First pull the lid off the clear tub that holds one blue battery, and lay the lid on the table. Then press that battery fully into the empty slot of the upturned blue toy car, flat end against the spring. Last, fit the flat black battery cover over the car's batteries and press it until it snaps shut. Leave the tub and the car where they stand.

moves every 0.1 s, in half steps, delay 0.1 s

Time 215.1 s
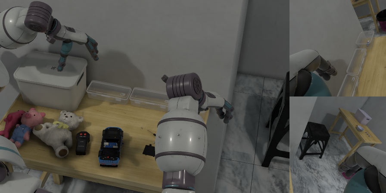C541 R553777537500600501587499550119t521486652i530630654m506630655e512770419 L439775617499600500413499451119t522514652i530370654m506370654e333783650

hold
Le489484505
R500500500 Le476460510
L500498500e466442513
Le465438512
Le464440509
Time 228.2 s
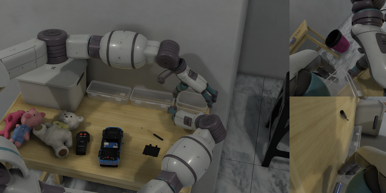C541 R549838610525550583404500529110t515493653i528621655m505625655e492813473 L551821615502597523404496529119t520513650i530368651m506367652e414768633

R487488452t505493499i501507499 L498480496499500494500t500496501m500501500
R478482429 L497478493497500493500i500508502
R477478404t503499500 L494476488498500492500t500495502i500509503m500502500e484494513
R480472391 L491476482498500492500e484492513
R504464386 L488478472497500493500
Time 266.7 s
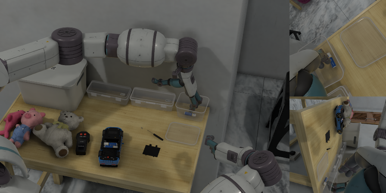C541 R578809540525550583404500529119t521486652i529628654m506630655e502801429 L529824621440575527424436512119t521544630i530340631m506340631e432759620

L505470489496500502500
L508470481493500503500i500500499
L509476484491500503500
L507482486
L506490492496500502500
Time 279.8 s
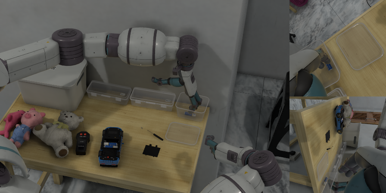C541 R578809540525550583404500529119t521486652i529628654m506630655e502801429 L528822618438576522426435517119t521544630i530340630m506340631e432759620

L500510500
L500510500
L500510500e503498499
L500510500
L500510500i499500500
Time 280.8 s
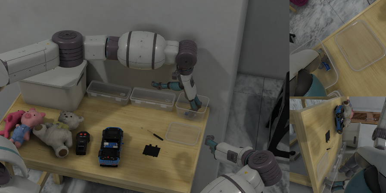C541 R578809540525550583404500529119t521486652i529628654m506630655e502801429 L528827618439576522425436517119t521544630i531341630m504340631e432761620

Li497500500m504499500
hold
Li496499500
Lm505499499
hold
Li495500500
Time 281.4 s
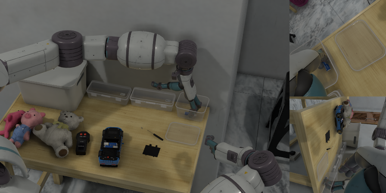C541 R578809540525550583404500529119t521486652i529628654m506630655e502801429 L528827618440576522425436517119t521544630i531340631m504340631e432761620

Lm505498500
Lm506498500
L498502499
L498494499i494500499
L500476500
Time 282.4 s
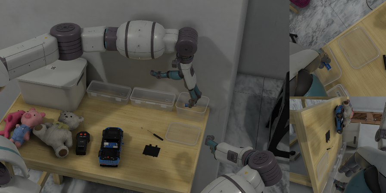C541 R578809540525550583404500529119t521486652i529628654m506630655e502801429 L527809617439576522426435516119t521544630i531339630m506339632e431754622

L407484448496492492500i493502501
L388508437494490491500e399528576
L382512431492488490500e396526569
L378512427491488492500m506500499e401528558
L378512427491488492500i492502501e405528549
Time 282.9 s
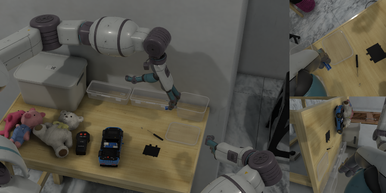C541 R578809540525550583404500529119t521486652i529628654m506630655e502801429 L502806602445582516419443513119t521544630i531340630m506340632e410756639

L378514427493488493500m506499499e407526543
L378514427492488490500e409522537
L378514427492488490500i492503500e412520532
L379514429491488492500e416518527
L384518432493490493500e422518521
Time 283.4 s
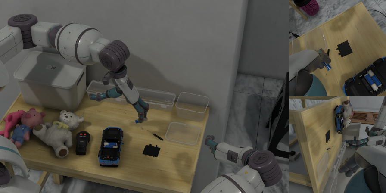C541 R578809540525550583404500529119t521486652i529628654m506630655e502801429 L471809583452588507413452507119t521544630i531340630m505340632e386761649

L394524439494490491500e424518518
L415536451494494488500m507498499
L436546466494496488500i491502501
L458546480495498489500
L475538490497498493500
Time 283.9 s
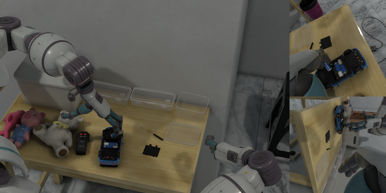C541 R578809540525550583404500529119t521486652i529628654m506630655e502801429 L449817570461592500408461503119t521544630i531340630m505340632e367767653

L489520495498500496500
L497508498
Li491503501
L500500500500500500500
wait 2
Lm508498499
Lm508498498
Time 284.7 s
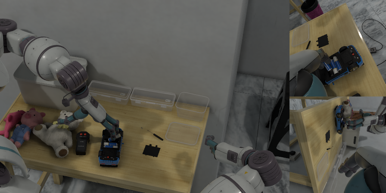C541 R578809540525550583404500529119t521486652i529628654m506630655e502801429 L447821569464593500407464504119t521544630i530340630m505340632e362769654

Li490504500
hold
Li490504501
hold
hold
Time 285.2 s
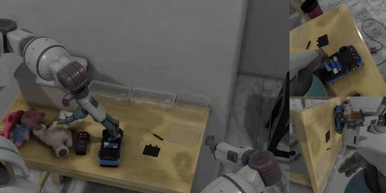C541 R578809540525550583404500529119t521486652i529628654m506630655e502801429 L447821569464593500407464504119t521544630i531340630m505340631e362769654

Lm508497499
hold
hold
Li489504502
hold
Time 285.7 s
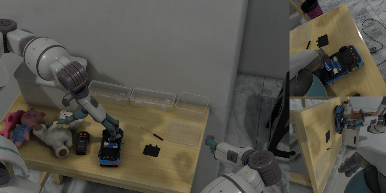C541 R578809540525550583404500529119t521486652i529628654m506630655e502801429 L447821569464593500407464504119t521544630i530340630m505340632e362769654

L499504502
L496508502m509497498
L495510504
L493510503500502500500
L494510501m510497498
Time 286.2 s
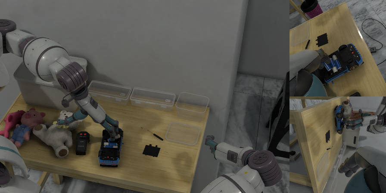C541 R578809540525550583404500529119t521486652i529628654m506630655e502801429 L446823570464593500407464504119t521544630i530340630m505340632e361770654

L496510502
L496508502
L497508501i498500500m502500500
L497508501i503497498m498503501
L500500500i504497498m497503502
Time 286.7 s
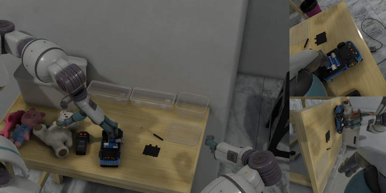C541 R578809540525550583404500529119t521486652i529628654m506630655e502801429 L445825570464593500407464504119t521544630i524344632m510336630e360771654

L500498500i505497498m497503502
Li504498499
hold
hold
hold
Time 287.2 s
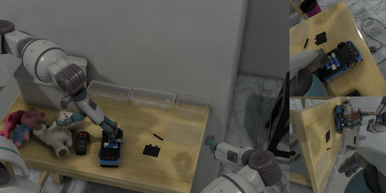C541 R578809540525550583404500529119t521486652i529628654m506630655e502801429 L445824570464593500407464505119t521544630i530340630m506339632e360771654

hold
Li499500500
hold
hold
hold
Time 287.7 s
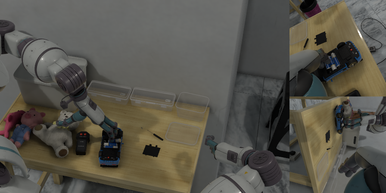C541 R578809540525550583404500529119t521486652i529628654m506630655e502801429 L445824570464593500407464505119t521544630i530340630m506339632e360771654

hold
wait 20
Li500501501
hold
hold
Li499500500
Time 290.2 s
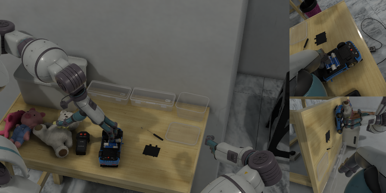C541 R578809540525550583404500529119t521486652i529628654m506630655e502801429 L445824570464593500407464505119t521544630i530341631m506339632e360771654

hold
hold
Li500499499
hold
hold
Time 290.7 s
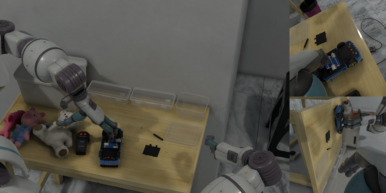C541 R578809540525550583404500529119t521486652i529628654m506630655e502801429 L445824570464593500407464505119t521544630i529341631m506339632e360771654

hold
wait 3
Li501500500
hold
hold
hold
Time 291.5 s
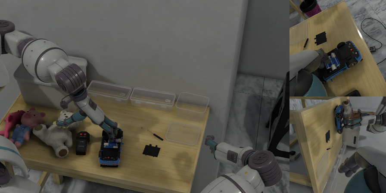C541 R578809540525550583404500529119t521486652i529628654m506630655e502801429 L445824570464593500407464505119t521544630i530340630m506339632e360771654

hold
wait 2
Li499500500
hold
L500488500
L500468500
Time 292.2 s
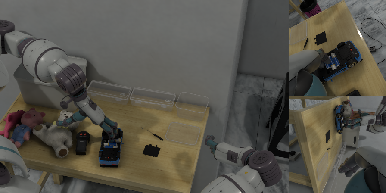C541 R578809540525550583404500529119t521486652i529628654m506630655e502801429 L445824570464593500407464505119t521544630i530340630m506339632e360771654

L500456500
L498460499
L500474500
L500488500
hold
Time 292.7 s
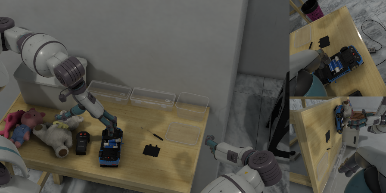C541 R578809540525550583404500529119t521486652i529628654m506630655e502801429 L445816570464593500407464504119t521544630i529340630m506339632e361767654

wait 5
Li500501501m499501500
Lt500495506i498506508m499516505
Lt503487513i495516515m500565505
Lt501478518i493522518m502594479
Lt500476515i494521513m503580461
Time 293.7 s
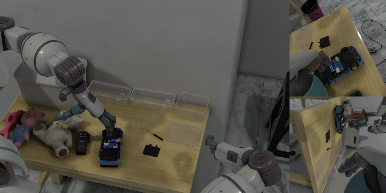C541 R578809540525550583404500529119t521486652i529628654m506630655e502801429 L445816570464593500407464505119t522539636i527346638m506363638e361767654

Lt502482509i497517508m503541462
Lt499490504
Lm500503492
Li500497499m500503494
Lm500502496
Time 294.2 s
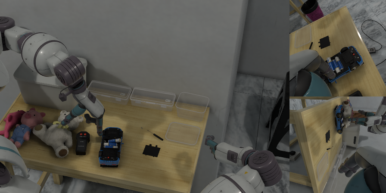C541 R578809540525550583404500529119t521486652i529628654m506630655e502801429 L445816570464593500407464505085t522515652i522375654m508444597e361767654

hold
hold
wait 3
L502500501501500498500i500501500
L511500502500500490500t500496501i500504501
L522502503500500483500t500493502i500507501
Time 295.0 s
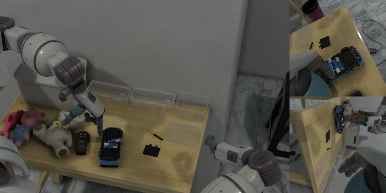C541 R578809540525550583404500529119t521486652i529628654m506630655e502801429 L445816570465594500407465504083t522514652i522376654m508446593e361767654

L533504506499502473500t500490501i500506499
R500500500 L540506506499502466500t499489501i499506499
L543506505499502463500t499489500i499505498
L544506506497502462500t500499500i500497499e458512500
L544508506497504462500t501491501i501507501m500500498
